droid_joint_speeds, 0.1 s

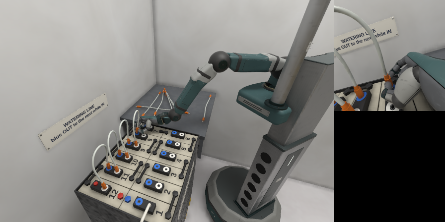R joints -70 77 74 -43 67, 289 733 905, -28 83 -47, 92 38 11, 2, tips 16 34 107, 19 58 109, 7 45 63. Torso joints 744. Base. Camera -408 858 1479, 77 -35 -54, -42 -91 -1

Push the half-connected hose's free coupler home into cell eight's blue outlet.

[0.00, 0.04, -0.04, 0.00, 0.00, 1.00, 0.000, 0.000, 0.000, 0.000, 0.000, 0.000, 0.000, 0.000, 0.000, 0.000, 0.000, 0.000, 0.00]
